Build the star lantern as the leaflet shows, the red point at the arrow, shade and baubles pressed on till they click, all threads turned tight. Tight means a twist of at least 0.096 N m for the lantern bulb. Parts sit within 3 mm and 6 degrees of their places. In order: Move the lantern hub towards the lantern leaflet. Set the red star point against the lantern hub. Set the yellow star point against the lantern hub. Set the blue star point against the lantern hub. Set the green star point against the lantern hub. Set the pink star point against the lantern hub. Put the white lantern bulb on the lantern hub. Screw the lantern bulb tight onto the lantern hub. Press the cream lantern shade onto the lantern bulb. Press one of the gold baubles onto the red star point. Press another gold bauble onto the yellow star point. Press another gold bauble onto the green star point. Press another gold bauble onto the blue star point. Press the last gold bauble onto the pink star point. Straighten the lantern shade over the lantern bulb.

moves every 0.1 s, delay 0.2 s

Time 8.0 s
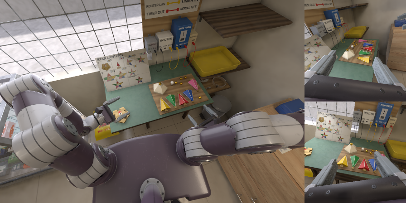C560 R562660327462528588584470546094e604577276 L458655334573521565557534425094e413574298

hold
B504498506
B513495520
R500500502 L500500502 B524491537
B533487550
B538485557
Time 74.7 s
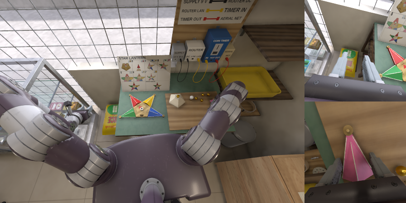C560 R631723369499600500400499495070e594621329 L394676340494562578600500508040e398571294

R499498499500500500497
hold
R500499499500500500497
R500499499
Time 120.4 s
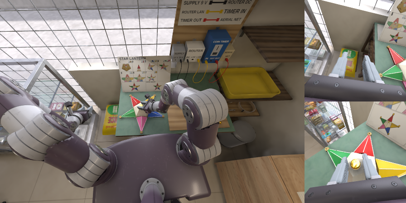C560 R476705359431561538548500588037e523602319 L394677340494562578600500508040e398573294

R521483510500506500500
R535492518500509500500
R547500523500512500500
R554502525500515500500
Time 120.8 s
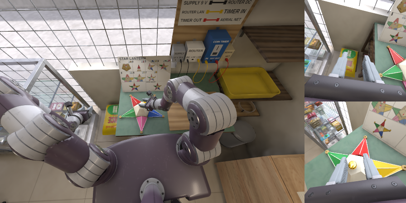C560 R481697362433561542553500585040e527595318 L394677340494562578600500508040e398573294

R557503523500516500500
R560503519500516499500
R561503515500516499500
R562504510500517499500
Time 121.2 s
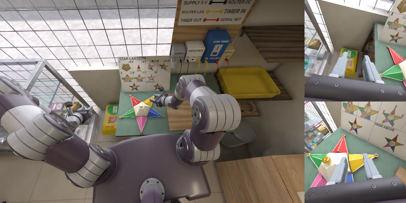C560 R503697372443561554569501572040e538595320 L394677340494562578600500508040e398573294

R563504507500517499500
R563504504500517500500
R563504501500517500500
R563504497500517499500
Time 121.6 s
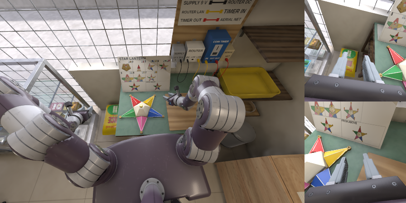C560 R530699377458562566584500554040e551596320 L394677340494562578600500508040e397573294

R564504494500517499500
R562505489500517499500
R561505485500517499500
R561505482500517499500
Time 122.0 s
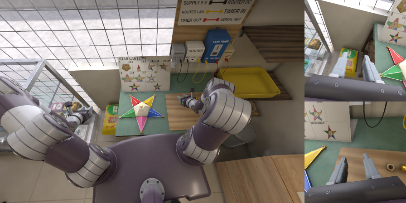C560 R557701377475562575595501531040e564598316 L394677340494562578600500508040e397573294

R559505479500516499500
R558506475500516499500
R557506473500517499500
R554507469500517499500
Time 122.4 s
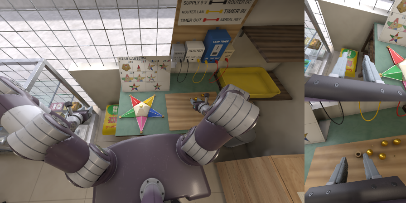C560 R583703369494562579600500508040e575600310 L394677340494562578600500508040e397573294

R553508465500517500500
R550509461499516500500
R546510459499516499500
R540509461499515499500
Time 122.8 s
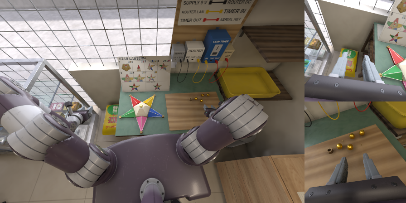C560 R608707356513561578599501483040e585604301 L394677340494562578600500508040e397573294

R534509465499513499500
R524509476500509499500
R513510486500505500500
R506506493
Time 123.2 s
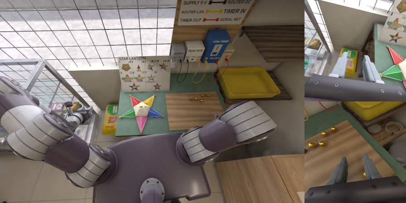C560 R625711340529562573593500463040e591608291 L394677340494562578600500508040e397573295

hold
hold
hold
hold
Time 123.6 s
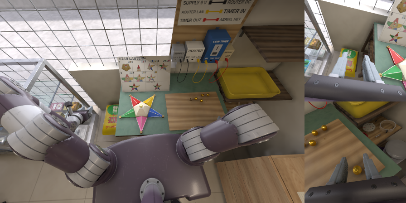C560 R629714336532562572591500459040e593611289 L394677340494562578600500508040e397573295

hold
R499500500
R498500500
hold
hold
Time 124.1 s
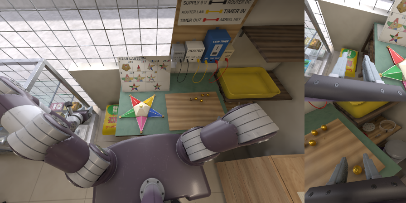C560 R629714336533562572591500459040e593611289 L394677340494562578600500508040e397573295

hold
R499505497500501500497
R499510494
R499513495500501500500
R500513498
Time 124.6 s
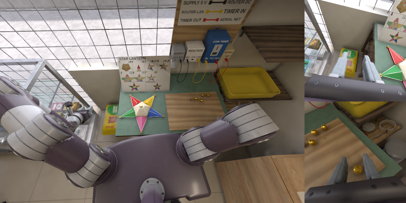C560 R628715336533562571591500458037e593612289 L394677340494562578600500508040e397573295

R500510499
R500507499
hold
R500500500
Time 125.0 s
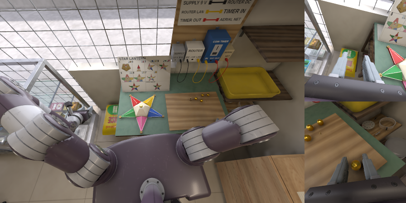C560 R628720335533562571591500458037e593617288 L394677340494562578600500508040e397573295

hold
hold
R499499499500500500493
hold
R500499499500500500493
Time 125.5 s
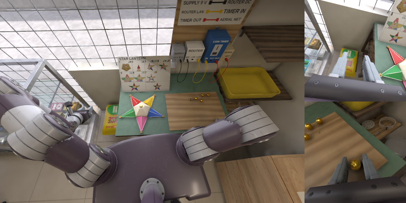C560 R628721335533562571591500458037e594618288 L394677340494562578600500508040e397573295

hold
R500500500500500500493
hold
hold
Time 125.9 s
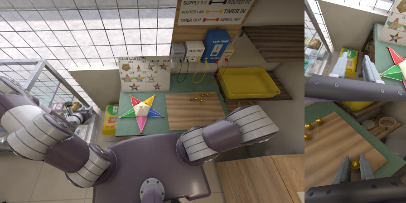C560 R628721335533562571591500458025e594618288 L394677340494562578600500508040e397573295

hold
R499489500
R497479502
R489479509500496500500
R480483519501492500500
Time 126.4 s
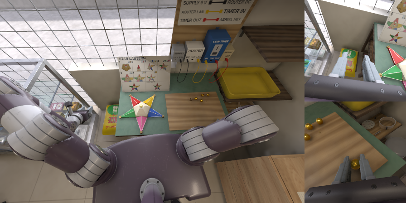C560 R628720335534562571590500457025e593616288 L393677340494562578600500508040e397573295

R469488530501488500500
R460492539500485500500
R455492542500483500500
R452492541501483500500
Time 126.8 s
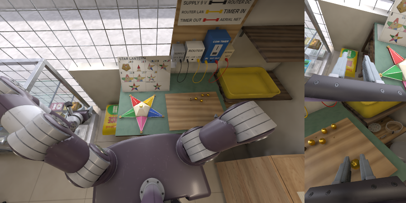C560 R620712343526562574594500467025e590609293 L394677340493562578600500508040e397573295

R450493539501482500500
R447493535501482501500
R444493530501482501500
R442494526500482501500
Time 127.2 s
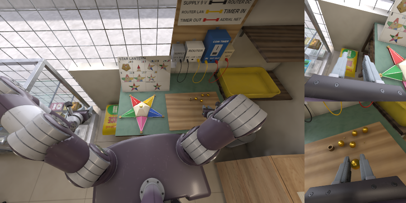C560 R599710361507562578600499492025e582606305 L394677340493562578600500508040e397573294

R439494521500482501500
R438494517501482500500
R438495515501482500500
R438495513500482501500
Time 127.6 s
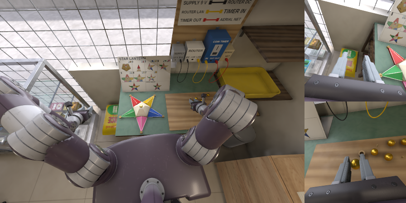C560 R573707373486562577598499518025e572604314 L394677340493562578600500508040e397573294

R437495511500482501500
R437495509501483501500
R438495506501483501500
R440495503500484501500
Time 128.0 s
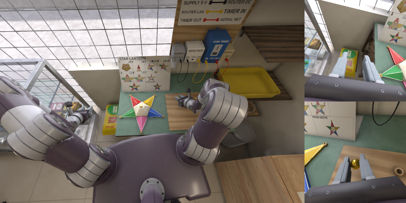C560 R546706379466562571590499544025e559602321 L394677340493562578600500508040e397573294

R450496501500487501500
R462497500500490501500
R471497500500492501500
R476498499500493500500
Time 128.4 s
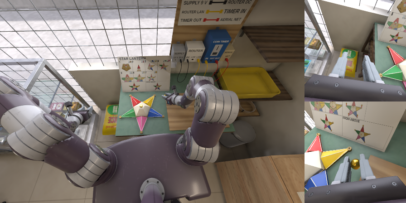C560 R521704381451562561578499562025e547602325 L394677340494562578600500508040e398573294

R468498501500492500500
R456497502500490501500
R447497505500488501500
R442496508500488500500
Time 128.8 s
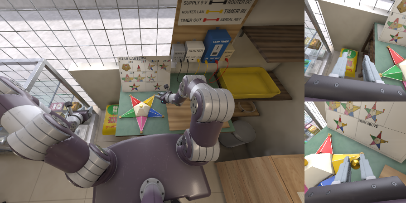C560 R507703382444562555570500571025e540602327 L394677340494562578600500508040e397573294

R441497511500489500500
R441497514501489500500
R444497516501490501500
R447497517500492501500
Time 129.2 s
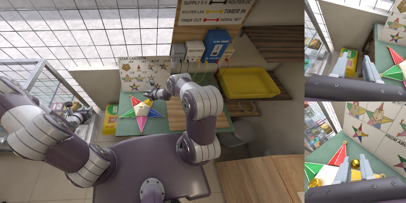C560 R482703385436562544556500583025e527604330 L394677340494562578600500508040e398573294

R456500515500493500500
R467503512500495500500
R476508508501497501500
R483514506501498501500
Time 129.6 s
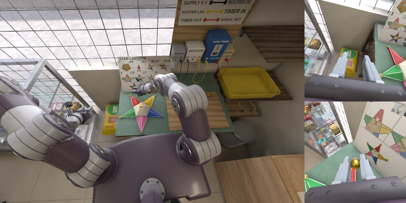C560 R458703392430562535545500589025e515610334 L394677340494562578600500508040e398573294

R490520504
R496523502500499500500
R500521501
R502516500
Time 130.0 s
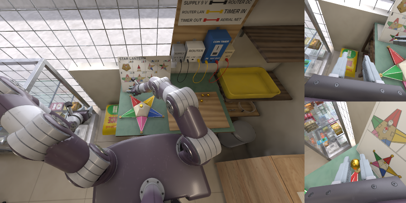C560 R450710395428562532541500591025e511620336 L394677340494562578600500508040e398572294

R502508500
hold
R501500499
hold
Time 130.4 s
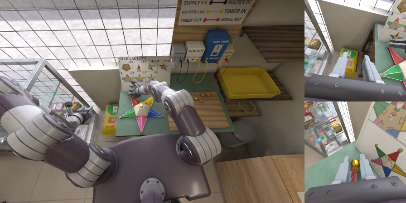C560 R449717396428562532540500592025e511628336 L394677340494562578600500508040e398572294

hold
R502499498
R502500496
R502500496
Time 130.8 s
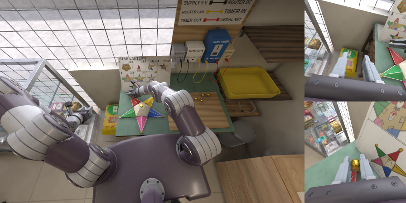C560 R449717396428562532540500591025e511628336 L394677340494562578600500508040e398573294

R502500496
R501502497
R501504498
R501504499
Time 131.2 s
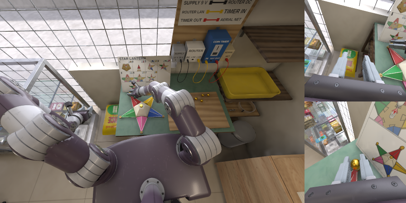C560 R450718395428562532540500591025e511628336 L394677340494562578600500508040e398573294

R501504500
R501504500
R501504499
R501503499
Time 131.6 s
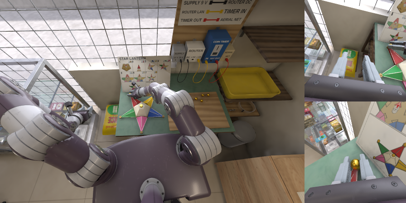C560 R449720394428562532540500592025e511630336 L394677340494562578600500508040e398573294

R502504498
R502505498
R502506498
R503507497
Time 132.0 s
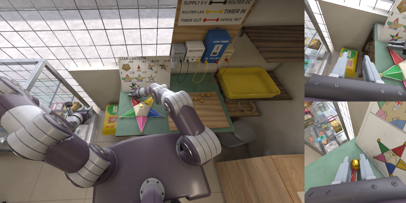C560 R449721395428561532540500592025e511632336 L394677340494562578600500508040e398573295

R503508497
R503509497
R503510497
R503510496
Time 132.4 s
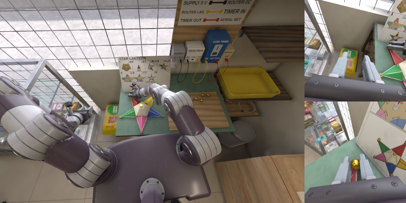C560 R449721395427561532540500592025e511633336 L394677340494562578600500508040e398573295

R504510496499500498504
R504511496
R504511495
R504510495
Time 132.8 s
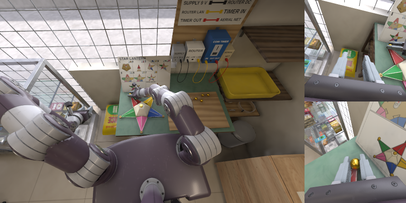C560 R449722395427561533540499591025e511634336 L394677340494562578600500508040e398573295

R504510495
R501499499500500500500
R501499499499500499500
hold
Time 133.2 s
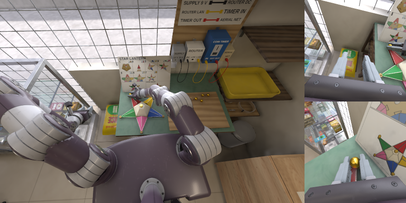C560 R450723395427560533540499591025e511635336 L394677340494562578600500508040e398573295

hold
hold
hold
R501499498
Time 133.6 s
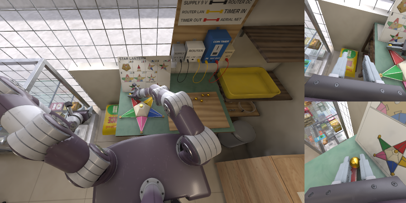C560 R450723394428561532540500591025e511634335 L394677340494562578600500508040e398572294

R500499497
R500499498499500499500
R500499499500500499516
hold
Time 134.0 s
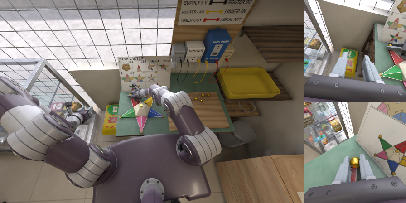C560 R449723394428562532540500591024e511634335 L394677340494562578600500508040e398572294

hold
hold
R501497499
R502488499
R504479499
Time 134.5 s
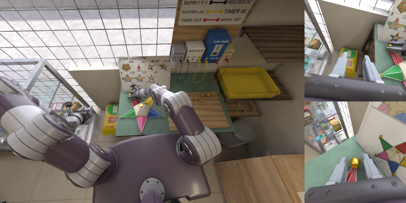C560 R449723394428562532540499591040e511634335 L394677340494562578600500508040e398572294

R514477497500501500500
R527478496499502500500
R543483496499503500500
R555488495500503500500
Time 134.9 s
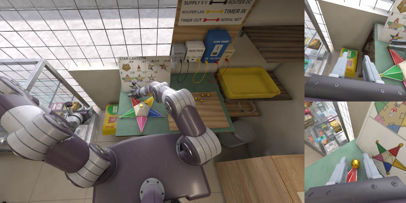C560 R452716393429562533541499591040e512625335 L394677340494562578600500508040e398573294

R560491494500504499500
R561492493499504499500
R561493493499505500500
R560494494499505500500
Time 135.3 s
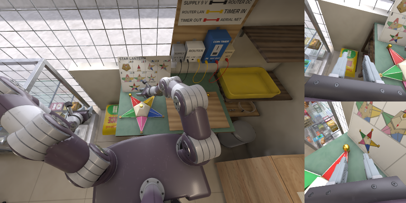C560 R474710392431562537547499588040e524614335 L394677340494562578600500508040e398573294

R551496495500505499500
R542497496500504499500
R531498497499503499500
R524498497499503500500
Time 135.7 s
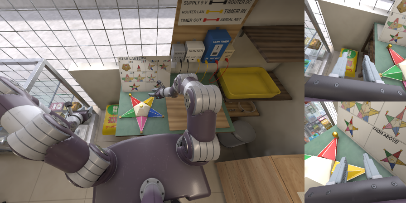C560 R499707390434563542553500585040e538608334 L394677340494562578600500508040e397573294

R530498497500504500500
R542498496500505499500
R552498494500507499500
R559498495500508499500
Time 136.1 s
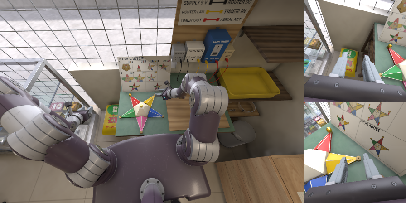C560 R512707389437563545558500582040e547606333 L394677340494562578600500508040e398573294

R562499494499509499500
R563501494499509500500
R563502495499509499500
R563503494499509499500
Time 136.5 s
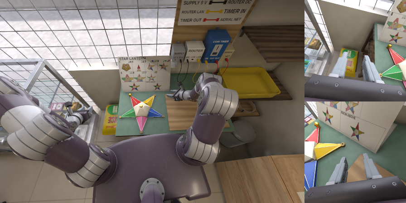C560 R536706386443564552567500574040e561605330 L394677340494562578600500508040e397573294

R563503494500509499500
R563504494500509499500
R562505494499509499500
R561505494499509499500
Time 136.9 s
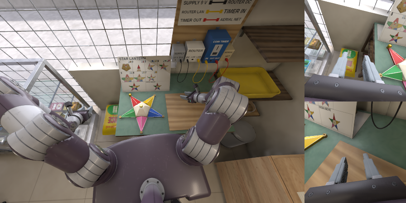C560 R564707384451565558576500565040e577607325 L394677340494562578600500508040e397573294

R558505495499508499500
R550506495500507499500
R534508496500505499500
R520508497500503499500
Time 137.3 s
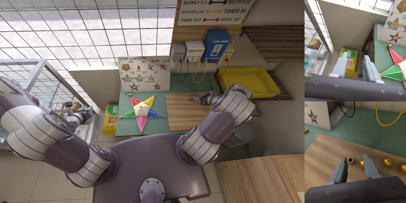C560 R590710382458565563584500555040e590612320 L394677340494562578600500508040e397573294

R509505499
hold
hold
hold
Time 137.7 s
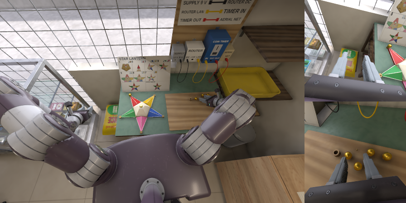C560 R601713381462566565586500551040e594617318 L394677340494562578600500508040e397573294

hold
R500505501500500500496
R500512502
R501514501
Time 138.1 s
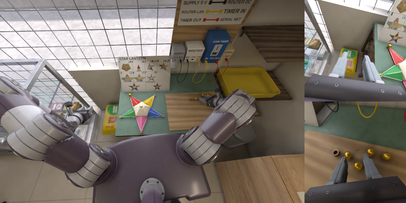C560 R601714381462566565586500551040e594617318 L394677340494562578600500508040e397573294

R500513500500501500500
R500510499
R500507499
R500503499
